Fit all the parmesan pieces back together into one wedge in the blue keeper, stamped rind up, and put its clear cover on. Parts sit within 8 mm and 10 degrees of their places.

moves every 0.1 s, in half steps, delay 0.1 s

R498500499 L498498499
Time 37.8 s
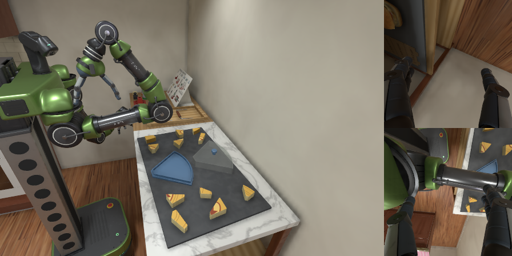C530 R411570423500600500587500550126t500425646i512574647m488574647e467588443 L354734639512588547415533458126t500575645i512426647m488426647e332691541

L494496491501500498500
L487492477504500498500
L474486456508500498500
L461478439511500498500
L451474425514500497500
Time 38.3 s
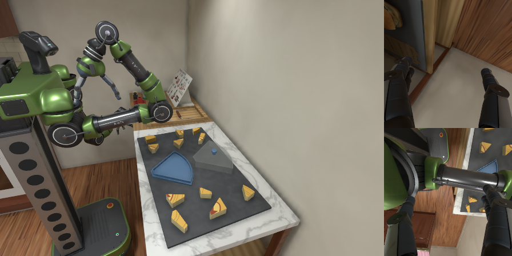C530 R411570423500600500587500550126t500425646i512574647m488574647e466589444 L351733635512586549416535459126t500575645i512426647m488426647e331692537

L450472419514500497500
L455476430512500496500
L468482447508500498500
L480490468506500499500
hold
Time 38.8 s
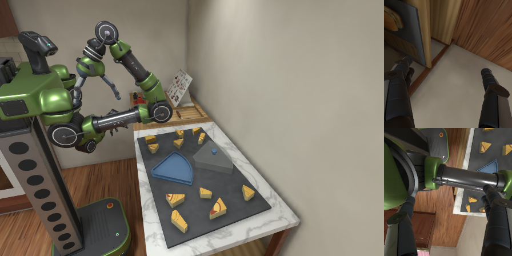C530 R411570423500600500587500550126t500425646i512574647m488574647e466589444 L343728622514582556416540462126t500575645i512426647m488426647e324696519

L494498494
hold
hold
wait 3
R498496496 L500496500
R498490496e501492498 L500490500e502492501
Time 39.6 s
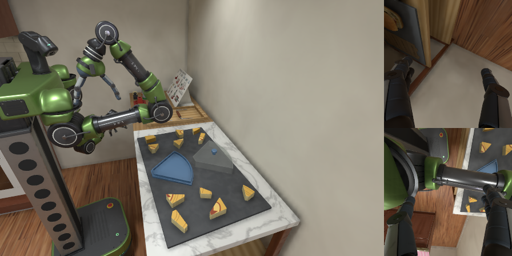C530 R411570423500600500587500550126t500425646i512574647m488574647e466589444 L342728621514581556416540463126t500575645i512426647m488426647e323696516

R497480498e500484500 L498480499e500482500
R498470499e499472502 L498470499e500470500
R498460499e501462503 L498460499e500458500
R498450499e500452500 L498450499e500450500
R497440498e500444500 L498440499e501446503
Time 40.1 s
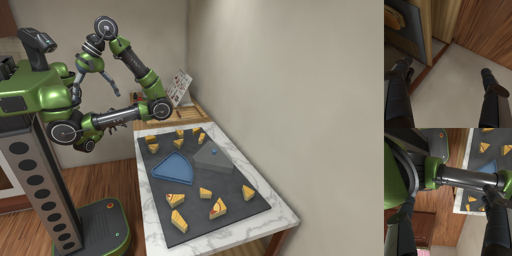C530 R411566423500600500587500550126t500425646i512574647m488574647e466584444 L342723621514581556416540463126t500575645i512426647m488426647e323692516

R497434498e498438499 L498434499e502446504
R497438498e499440502 L498436499e501446503
R498442499e499446502 L500440500e501446503
R498446499e499448502 L500444500e502446501
R498446499e500448500 L500444500e502446501
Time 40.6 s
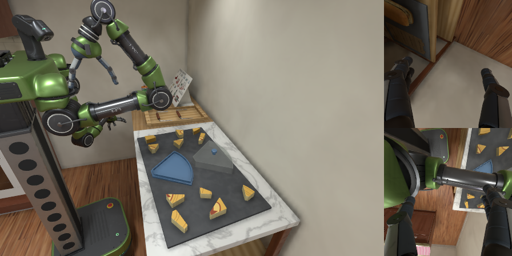C530 R411553423500600500587500550126t500425646i512574647m488574647e466572443 L342711621514581556416540463126t500575645i512426647m488426647e323681517

R498444499e500446500 L498444499e500446500
R497446498e500448500 L498446499e500446500
R497446498e500450500 L498446499e500446500
R497446498e500448500 L498446499e500446500
R498446499e500448500 L498446499e500446500
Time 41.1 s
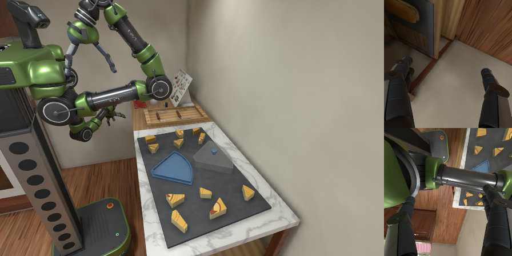C530 R411542423500600500587500550126t500425646i512574647m488574647e466561443 L342700621514581556416540463126t500575645i512426647m488426647e323670517

R498446499e500450500 L498446499e500446500
R498444499e500448500 L498444499e502446501
R498446499e500448500 L498444499e502446501
R497446498e500450500 L498446499e500446500
R497446498e500448500 L498444499e502446501
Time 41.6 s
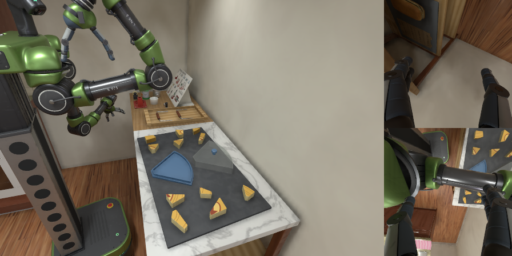C530 R411531423500600500587500550126t500425646i512574647m488574647e466550443 L342689621514581556416540463126t500575645i512426647m488426647e323659517

R497446498e500450500 L498446499e500446500
R499446497e500448500 L498446499e502446501
R499446497e500448500 L500446500e502446501
R498446499e500448500 L500446500e502446501
R497446498e499448502 L498446499e500446500
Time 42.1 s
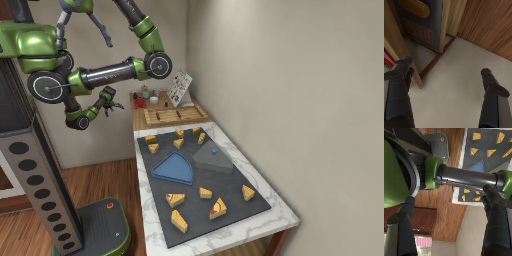C530 R411520423500600500587500550126t500425646i512574647m488574647e466539443 L342678621514581556416540463126t500575645i512426647m488426647e323648517

R497446498e499448502 L498444499e500446500
R497446498e499448502 L498446499e500446500
R497446498e499448502 L498444499e500446500
R497446498e499448502 L498446499e500446500
R498446499e500450500 L499446497e500446500
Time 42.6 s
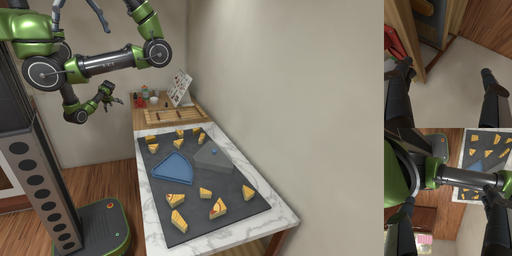C530 R411509423500600500587500550126t500425646i512574647m488574647e466528443 L342667621514581556416540463126t500575645i512426647m488426647e323637517

R498452499e502454501 L499450497e500446500
R498460499e502462501 L498458499e499446497
R497470498 L498470499e500458500
L498482499
R497490498
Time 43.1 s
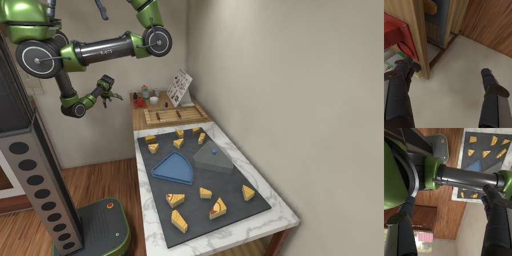C530 R411500423500600500587500550126t500425646i512574647m488574647e467519444 L342658621514581556416540463126t500575645i512426647m488426647e323626516

hold
hold
hold
R498498499501500503500 L500496500
R505500503500500512500 L506488502503496495500
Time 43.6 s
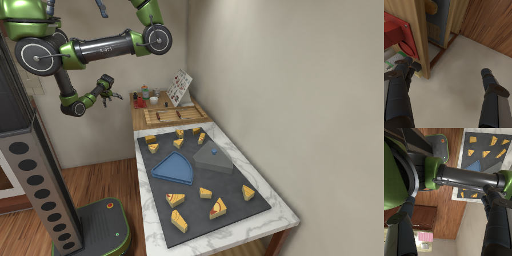C530 R411499423500600500587500550126t500425646i512574647m488574647e467517444 L342657621514581556416540463126t500575645i512426647m488426647e323625516

R512504510501500524500 L517480504508492491500
R526510522502502544500 L532468509514486483500
R540516531503504564500 L546460511516482475500
R559526541506508590500 L560450511519476467500
R575536549509512606500 L569444507519470460500
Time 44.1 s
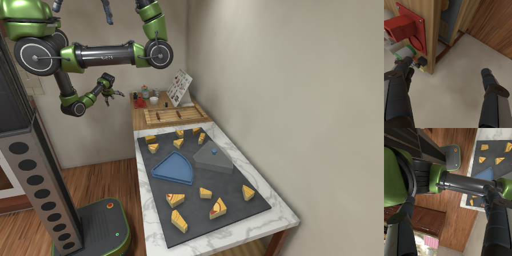C530 R415500427473596501584523549126t500425646i512574647m488574647e468530442 L348652623517575563424551460126t500575645i512426647m488426647e323625516

R586546552513518619500 L574442503517468456500
R590556552516522621500 L573444498515466455500
R591564551518528622500 L570450491511466454500
R591570548521532621500 L566456486506466454500
R591572543522538620500 L565462481501466455500
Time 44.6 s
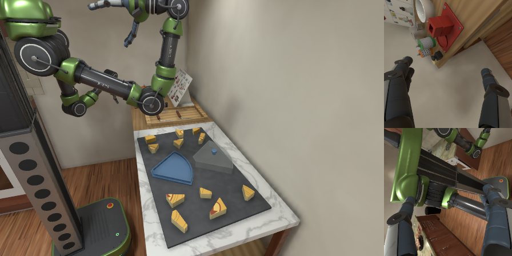C530 R432509438412544517546576546126t500425646i512574647m488574647e460574432 L363640623522562576454575452126t500575645i512426647m488426647e324625517

R591574541521544617500 L563468477496466455500
R591572536521548614500 L560474470491466456500
R593570533522552612500 L559480465487466458500
R597566528518558610500 L556486458483466460500
R601562525514562610500 L556492455481466463500
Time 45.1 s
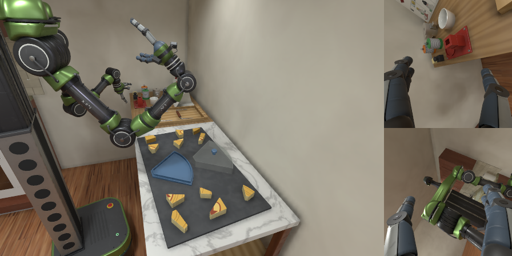C530 R451522447419463546492584554126t500425646i512574647m488574647e430608423 L376635618521558578492581442126t500575645i512426647m488426647e325625518

R607560523507564610500 L553496449477468466500
R613562522502566609500 L552500443473468468500
R619566523492566607500 L551504438469468470500
R619572526482564608500 L548508434465468472500
R615584533470560604500 L547512428463470476500
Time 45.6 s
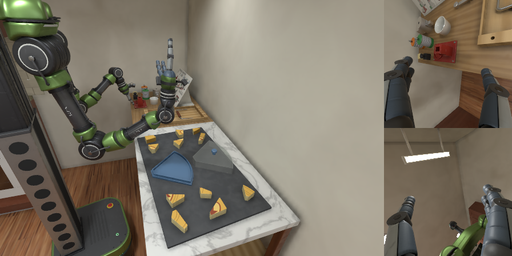C530 R476533452493425566462563568126t500425646i512574647m488574647e398623419 L387635606517567572525568431126t500575645i512426647m488426647e326625518

R605594538460552601500 L545514424461472479500
R582602542453540589500 L539512423461474484500
R565602540451532578500 L534512427463476487500
R550606537448524571500 L532512423463476490500
R543616536442520570500 L532512416459476492500
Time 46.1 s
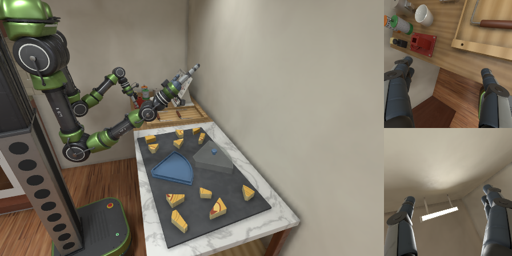C530 R497554460556462574447552567126t500425646i512574647m488574647e382625417 L396638591514582555546544423126t500575645i512426647m488426647e328625518

R533630536437514571500 L531512406456476495500
R526642534432510570500 L528510399452476497500
R518648524429508571500 L523508396451476501500
R514650512428508570500 L522504394452478504500
R507652500426506569500 L516502400455480506500
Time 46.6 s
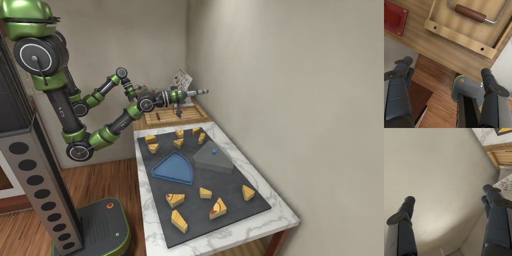C530 R505583467566527570428548550126t500425646i512574647m488574647e385625418 L402640571508595529561518423126t500575645i512426647m488426647e329625518

R503652488425506570500 L512500410460482507500
R497646479424506575500 L507498423467486507500
R490638467422506578500 L504496440472490506500
R484618463425508578500 L500496457480494506500
R476590460434508571500 L499498473488496504500
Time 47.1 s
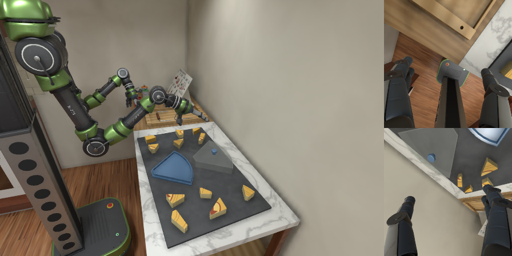C530 R505615463539585537409527533126t500425646i512574647m488574647e398622424 L404641554502600505569502427126t500575645i512426647m488426647e330625518

R472562467445508562500 L498498484
R473536472456508548500 L497498493497498501500
R476520482470506535500 L498498496
R483508489480504523500
R490504493488502514500
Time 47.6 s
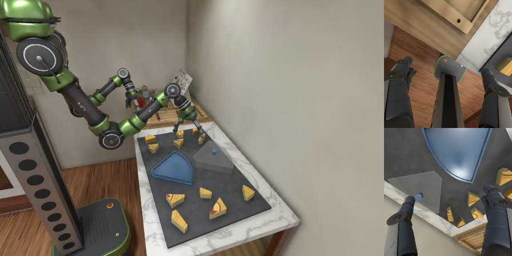C530 R500627456504600504405503532126t500425646i512574647m488574647e412617431 L404640551500600501570500428126t500575645i512426647m488426647e330625518

hold
R497500498
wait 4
R497498498 L496498499
hold
hold
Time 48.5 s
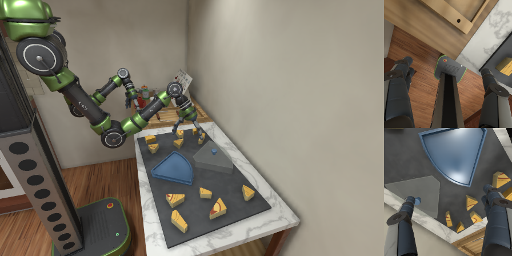C530 R499627455500600500406500533126t500425646i512574647m488574647e414616432 L404640551500600500570500428126t500575645i512426647m488426647e330625518

hold
hold
R497498501 B502493495
B506480485
B509466473
B512455465
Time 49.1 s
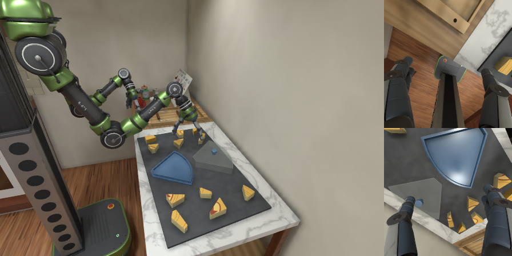C530 R500626451500600499406501535126t500425646i512574647m488574647e416616428 L407640548501600500568499427126t500575645i512426647m488426647e334625515

B514447460
B514444458
B513448459
B511456465
B508467474
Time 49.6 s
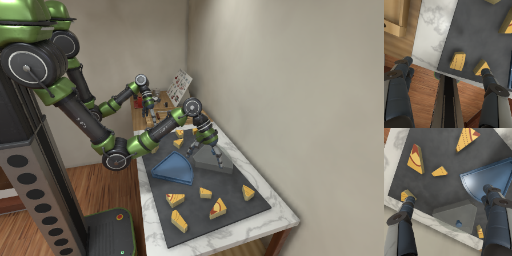C530 R519628402499600501413499548126t500425646i512574647m488574647e430616395 L442640513500600501557501418126t500575645i512426647m488426647e362625493

R491492511 B505481484
hold
hold
hold
hold
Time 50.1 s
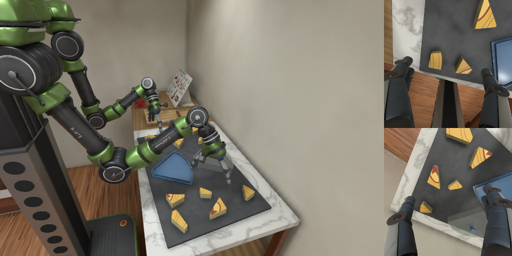C530 R522627387500600500415500553126t500425646i512574647m488574647e434616383 L451640501500600501552500415126t500575645i512426647m488426647e371625485

hold
hold
hold
hold
hold
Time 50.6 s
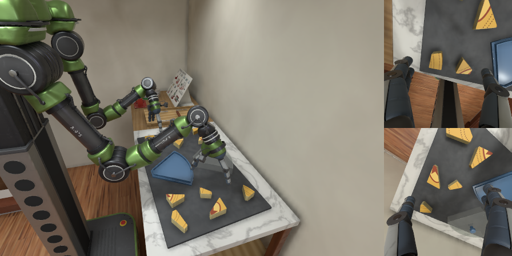C530 R522627386500600500415500553126t500425646i512574647m488574647e434616383 L451640500500600501552500415126t500575645i512426647m488426647e371625485

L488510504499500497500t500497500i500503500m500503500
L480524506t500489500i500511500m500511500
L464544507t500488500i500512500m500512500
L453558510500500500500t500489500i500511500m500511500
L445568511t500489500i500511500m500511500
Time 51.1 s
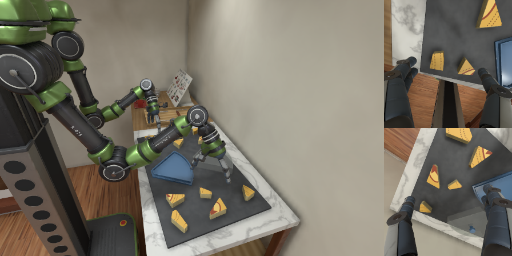C530 R522627387500600500415500553126t500425646i512574647m488574647e434616383 L448644502501600500552500415114t500566646i512435647m488435647e367625484

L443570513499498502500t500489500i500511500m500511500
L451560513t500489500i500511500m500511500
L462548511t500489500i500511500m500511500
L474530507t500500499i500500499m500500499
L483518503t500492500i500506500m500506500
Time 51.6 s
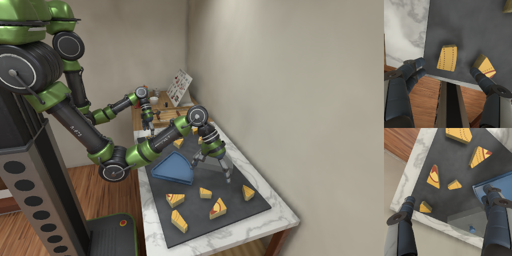C530 R522627387500600500415500553126t500425646i512574647m488574647e434616383 L438656504500600499553499415082t500550646i512451647m488451647e357625478

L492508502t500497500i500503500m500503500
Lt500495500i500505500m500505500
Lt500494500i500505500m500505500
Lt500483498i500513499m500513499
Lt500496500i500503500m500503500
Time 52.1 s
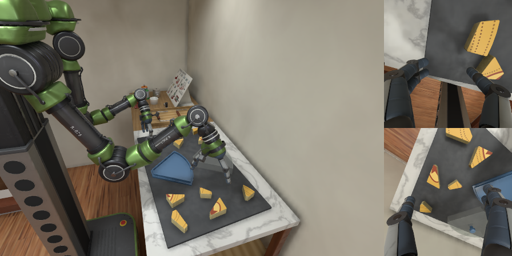C530 R522627387500600500415500553126t500425646i512574647m488574647e434616383 L437659505500600500553500415071t500544646i512456647m488456647e355625477

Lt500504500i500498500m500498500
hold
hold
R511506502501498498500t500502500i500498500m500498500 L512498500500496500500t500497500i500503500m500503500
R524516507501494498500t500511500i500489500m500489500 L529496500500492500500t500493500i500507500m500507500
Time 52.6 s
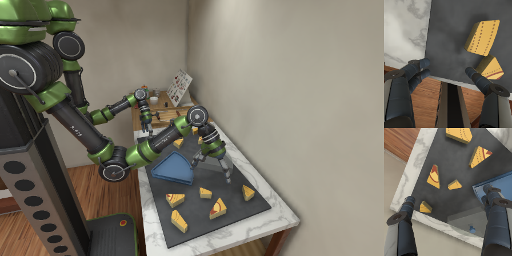C530 R522627387500600500415500553126t500425646i512574647m488574647e434616383 L437659505500600500553500415068t500543645i512458647m488458647e355625477

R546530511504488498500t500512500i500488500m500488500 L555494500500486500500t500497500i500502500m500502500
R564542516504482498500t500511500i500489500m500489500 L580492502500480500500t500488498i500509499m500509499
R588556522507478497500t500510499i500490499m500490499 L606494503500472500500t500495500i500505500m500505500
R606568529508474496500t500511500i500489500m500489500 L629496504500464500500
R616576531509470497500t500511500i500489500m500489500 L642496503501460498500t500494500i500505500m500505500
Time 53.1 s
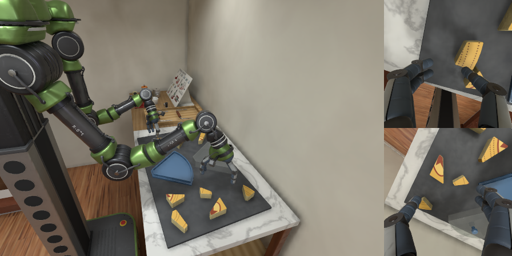C530 R532634389501600502411500545103t500439646i512559647m488559647e438614383 L449658505500600500562500421050t500533645i512466646m488466646e363625482

R621578531511470495500t500512500i500488500m500488500 L648498504501458498500t500485496i500511498m500511498
R619576530511470495500t500502500i500499500m500499500 L649496502501456498500t500501500i500501500m500501500
R613574529509472494500t500511500i500491500m500491500 L649498502501454498500
R601564525509476494500t500504500i500496500m500496500 L649498502501454498500i500495501m500495501
R587556521508480496500t500511499i500491499m500491499 L648498504501454498500
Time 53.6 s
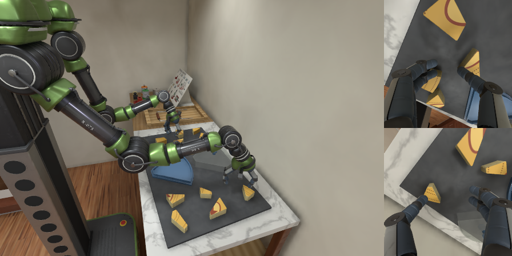C530 R556650396501600509403499526079t500452646i512548647m488548647e453604384 L479658506499600500582501443041t500529645i512471646m488471646e385622489

R564542516505484496500t500500499i500499500m500499500 L645498505499454497500
R546528511505488496500t500499500 L638498505501456496500
R526516508 L622500504502460497500
R514506504502496497500 L604500502501464498500
R503502502 L582502503501472498500
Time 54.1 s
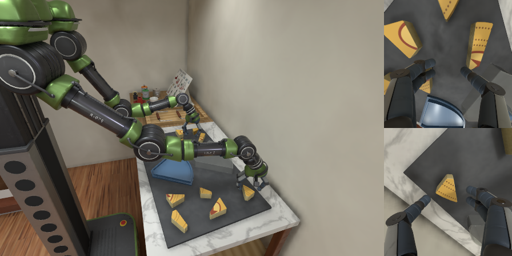C530 R570659399501599513401500515069t500457645i512542647m488542647e466592384 L508658506499600500596501471047t500533645i512468646m488468646e408613492

L561502502501480498500
R497498501 L539502502501486498500
R497498501500500500500 L522500503
hold
hold
